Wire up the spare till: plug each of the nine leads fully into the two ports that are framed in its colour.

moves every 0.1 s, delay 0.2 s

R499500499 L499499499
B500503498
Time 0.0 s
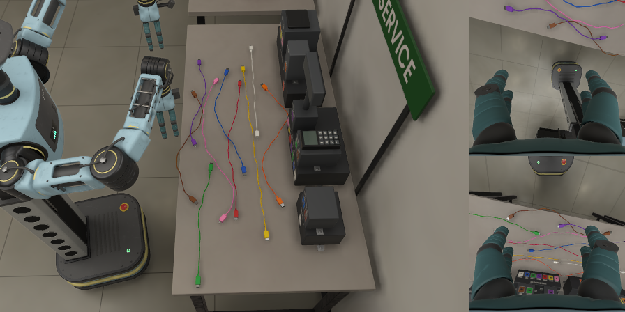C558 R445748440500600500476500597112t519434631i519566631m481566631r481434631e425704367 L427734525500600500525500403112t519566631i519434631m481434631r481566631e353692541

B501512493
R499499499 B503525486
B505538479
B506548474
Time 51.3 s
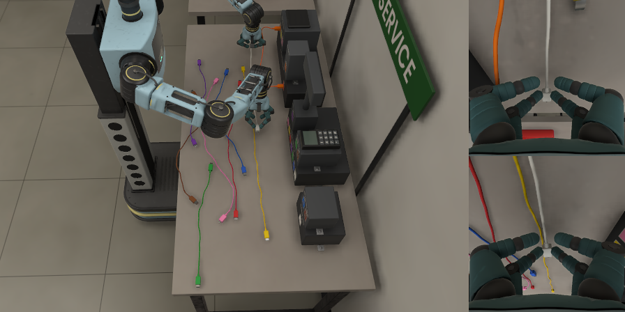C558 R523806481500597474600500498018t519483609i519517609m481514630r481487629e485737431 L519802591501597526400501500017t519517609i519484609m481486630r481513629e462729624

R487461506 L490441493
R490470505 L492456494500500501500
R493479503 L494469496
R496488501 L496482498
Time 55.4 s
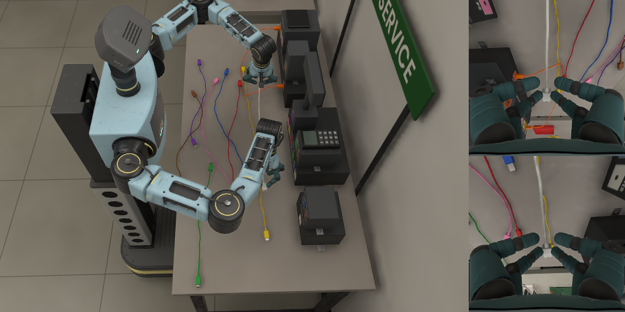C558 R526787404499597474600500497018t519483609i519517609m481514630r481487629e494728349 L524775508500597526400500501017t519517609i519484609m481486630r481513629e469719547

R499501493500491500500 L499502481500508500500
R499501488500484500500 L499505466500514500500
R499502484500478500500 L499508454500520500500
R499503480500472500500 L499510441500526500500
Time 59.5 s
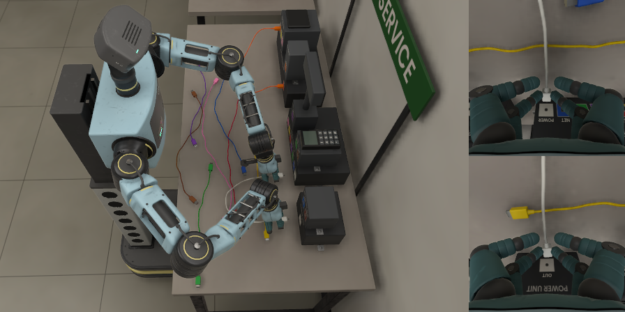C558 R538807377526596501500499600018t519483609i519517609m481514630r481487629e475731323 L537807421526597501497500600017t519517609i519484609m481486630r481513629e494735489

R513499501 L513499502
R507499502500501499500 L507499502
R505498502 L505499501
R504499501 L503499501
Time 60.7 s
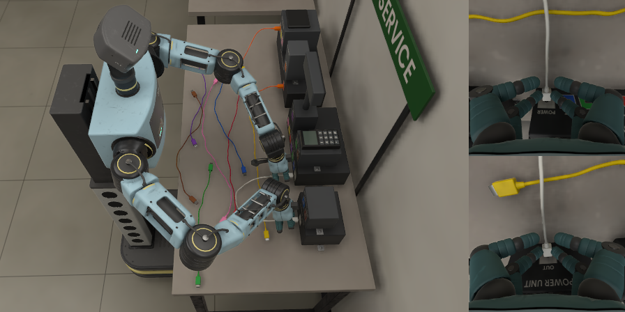C558 R546808377528596500505498600018t519483609i519517609m481514630r481487629e479731327 L545807421526596499497502600017t519517609i519484609m481486630r481513629e494736487

R508501500 L508502502
R509502501 L510503502
R510503501 L511503502
R510503501 L511504502
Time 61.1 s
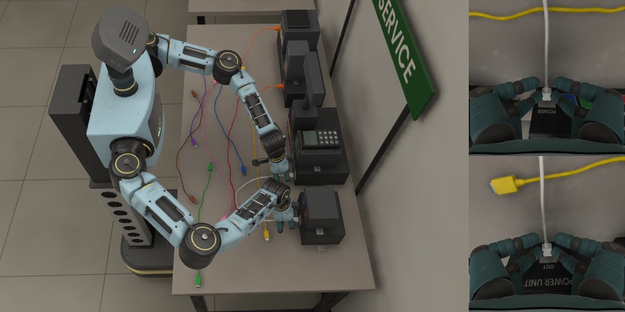C558 R547808377529596500505498600018t519483609i519517609m481514629r481487629e480731328 L546807421527596499497502600017t519517609i519484609m481486630r481513629e494736485

R510503501 L511505502
R509504501
R506503501 L507503502
hold
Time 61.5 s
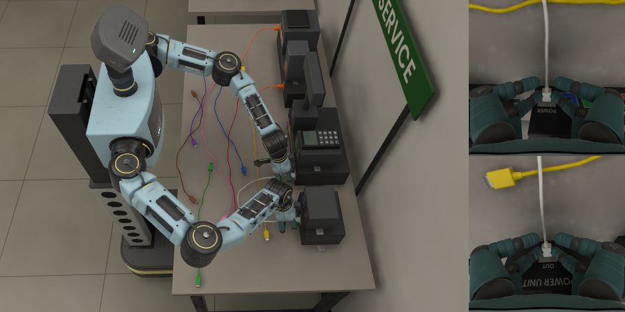C558 R549808377528596500505499600018t519483609i519517609m481513629r481486629e480731329 L547808421527596499497502600017t519517609i519484609m481487629r481513629e494736484

L507504502
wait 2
R502501501 L502501501
R499500501 L499499501e502495502
R498499501 L499499501
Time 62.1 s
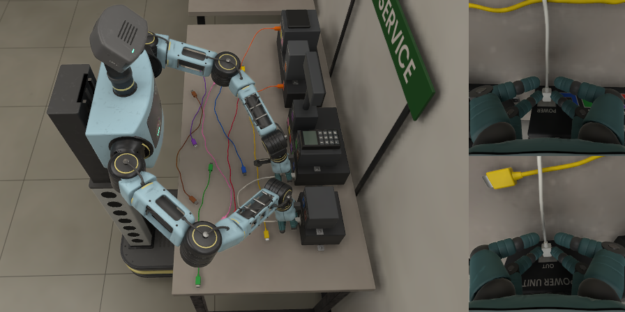C558 R549808377529596500505499600018t519483609i519517609m481513629r481486629e480732329 L547808421527596499497502600017t519517609i519484609m481487629r481513629e494737484

hold
hold
hold
hold
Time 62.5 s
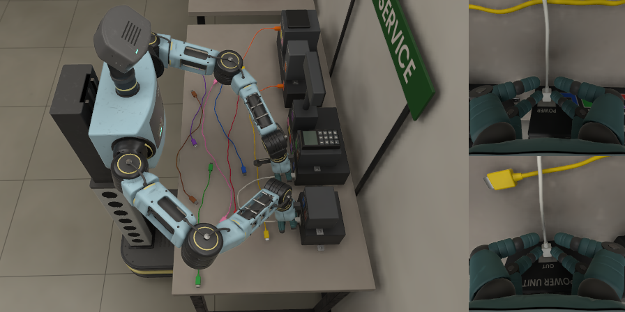C558 R548808377528596500506498600018t519483609i519517609m481513629r481486629e480731328 L547808421527596499497502600017t519517609i519484609m481487629r481513629e494735485

Rm500508499r500492499
Rm500506498r500493498
Rm500506498
R499500501m500508500r500493500
Rm500504502r500497502 L499500501
Rm500501503r500500503
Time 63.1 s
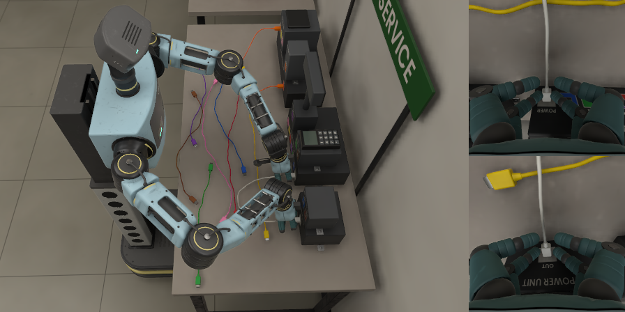C558 R548808378528596500505498600018t519483609i519517609m481519627r481480628e480731328 L547808421526596499497502600017t519517609i519484609m481486629r481513629e494735485

hold
Rm500499502r500501502
hold
hold
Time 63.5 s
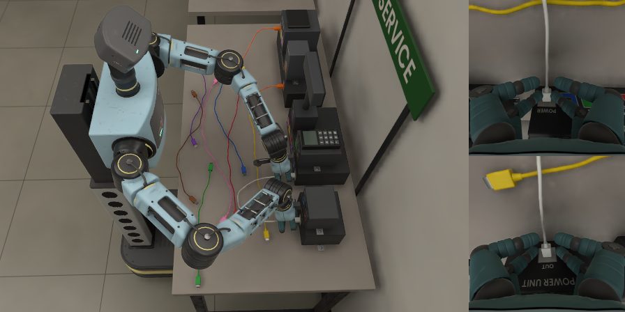C558 R548808378528596500505498600018t519483609i519517609m481521630r481479631e480731328 L547808421527596499497502600017t519517609i519484609m481486629r481513629e494735485

Lm500492499r500508499
Lm500493499r500507499
Lm500494498r500506498
Lm500493500r500507500
Lm500497502r500503502
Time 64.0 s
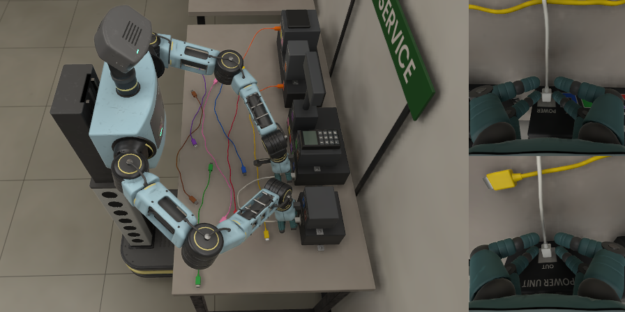C558 R548808377528596500505498600018t519483609i519517609m481521631r481478631e480731328 L547808421526596499497502600017t519517609i519484609m481481628r481519628e494735485

Lm500499503r500501503
hold
hold
hold
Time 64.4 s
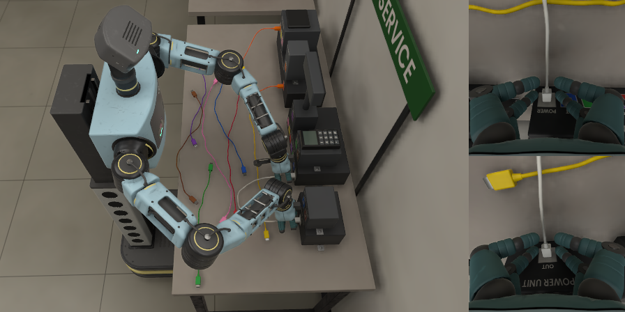C558 R548808377528596500505498600018t519483609i519517609m481521631r481478631e479731328 L547808421526596499497502600017t519517609i519484609m481478631r481521630e494735485

R497495501 L494491501500499500500
R494490501 L489482502500498500500
R489483501500501500500 L483472508500496500500
R486478503500502500500 L479469518500494500500
R484476507500506500500 L476474537500489500500
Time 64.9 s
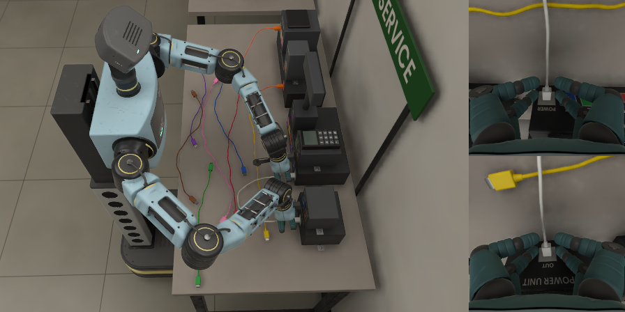C558 R547806377528596500505498600018t519483609i519517609m481521631r481478631e478730326 L545804421526596499495502600017t519517609i519484609m481479631r481521631e495733488

R484476513500510500500 L473484554500485500500e498487552
R482481521500514501500 L471493569501481501500e492488562
R481486527500518501500 L470498576501479501500
R478491532500521501500e517498518 L468500579501477502500
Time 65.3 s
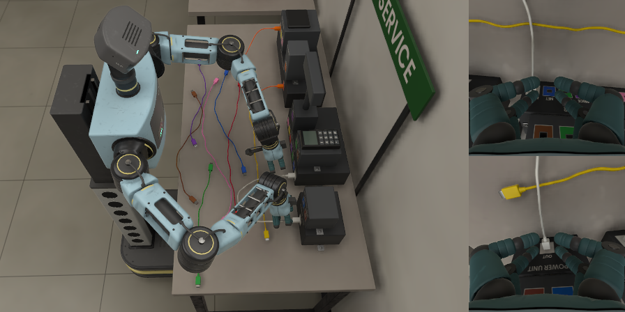C558 R542799380528596498513498599018t519483609i519517609m481521631r481478631e478728325 L537796434527596503483502598017t519517609i519484609m481479631r481521631e494728505

R477492535500523501500e519498521 L468500579501477501500
R476493537499525501500e523499528 L468500579501476501500
R475494538499525501500e523500530 L468501579501477501500
R476495538500526501500e522503532 L468501579501476501500
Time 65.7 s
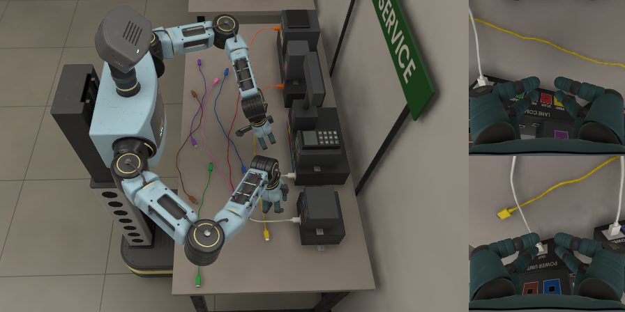C558 R536796389527596492534498594018t519483609i519517609m481521631r481478631e482727330 L528796457525596509461502592017t519517609i519484609m481479631r481521631e489726522

R476495538500526500500 L469501579501477501500
R476495537500526500500 L469501579501477501500
R476495537500525500500 L469501579501477501500
R476495536501525501500 L470501579501476501500
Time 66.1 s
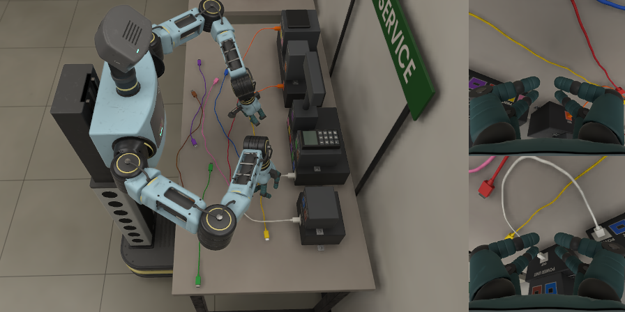C558 R527794403522596483563499577018t519483609i519517609m481521631r481478631e491728343 L517796487521596516435502576017t519517609i519484609m481479631r481521631e469725547

R477496536501525501500 L470501579501476501500
R478496534501525501500 L470500579501477501500
R479496533500525500500 L470500579501477501500
R480496530500523500500 L470500579501477501500
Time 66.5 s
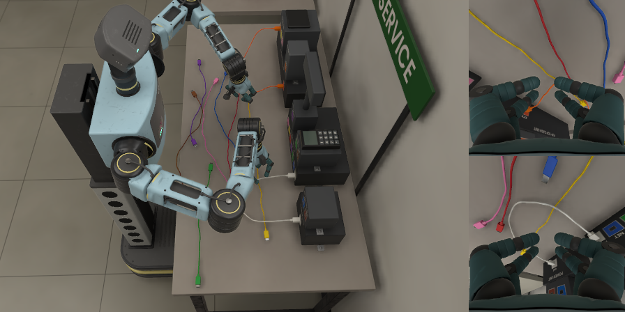C558 R519792416515596478583500555018t519483609i519517609m481521631r481478631e496731355 L507797514516597521417502556017t519517609i519484609m481479631r481521631e446725559

R481496527501521500500e505503528 L471500577501477501500
R484496523501517500500e504500525 L474500570501480501500
R486497519501514500500 L477500561501483501500
R490498514501510500500 L482500546501488501500e473502497
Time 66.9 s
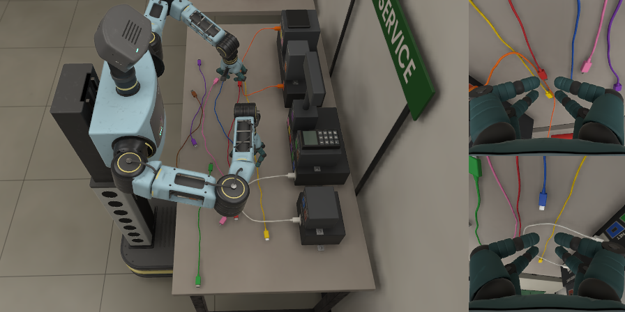C558 R514791425509596475594500533018t519483609i519517609m481521631r481478631e497732363 L498797537510597523407501536017t519517609i519484609m481479631r481521631e429725562

R492498510501506500500e501497512 L487500533501491500500e482503499
R495499505500503500500e501495507 L493500518
R497499502
L498499501
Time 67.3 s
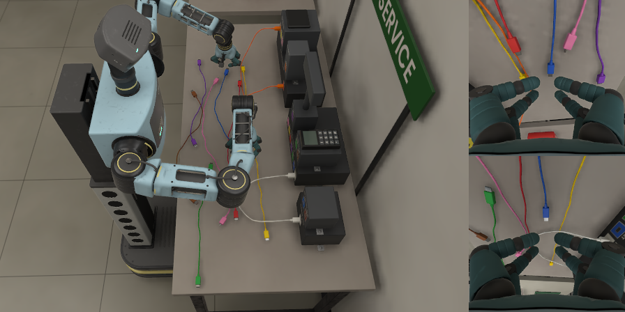C558 R510790432505597475598500519018t519483609i519517609m481521631r481478631e498732370 L492797556505597525402500519017t519517609i519484609m481479631r481521631e417725561

hold
hold
hold
hold
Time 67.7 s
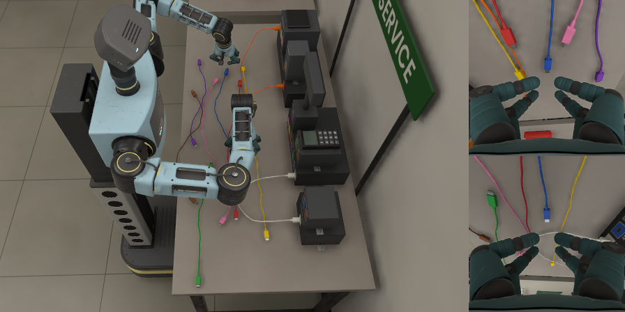C558 R509790432505596474598500519018t519483609i519517609m481521631r481478631e498731370 L491797557505597525402500518017t519517609i519484609m481479631r481521631e416725561

R499500498 L499499498
R499500497
L500499497
hold
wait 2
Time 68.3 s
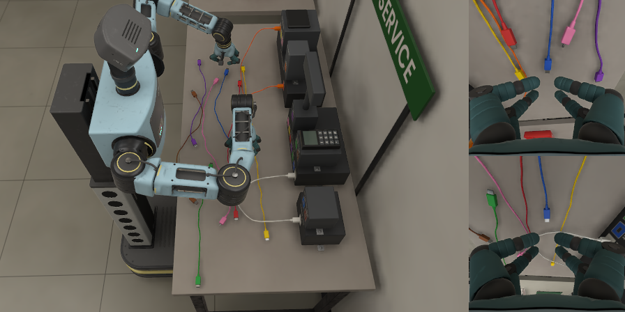C558 R509790432505597474598500519018t519483609i519517609m481521631r481478631e498731370 L491797557505597525402500518017t519517609i519484609m481479631r481521631e417725561

R499507503 L497509495500501500500
R498516508 L496520491500503500500
R497530512 L495530487500504500500
R497541514501499500500 L495533488500504500500
